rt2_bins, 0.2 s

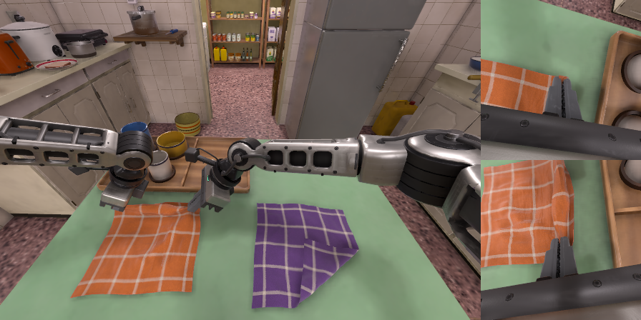R 376 180 48, -18 61 -77, 96 29 0, 2. L 347 370 48, -9 51 -85, 99 17 0, 2. Base. Camera 123 14 452, 74 13 -67, 17 -99 0

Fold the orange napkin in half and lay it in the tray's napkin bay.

0 130 128 160 128 128 124 255 131 127 160 127 128 125 255 128 128 128
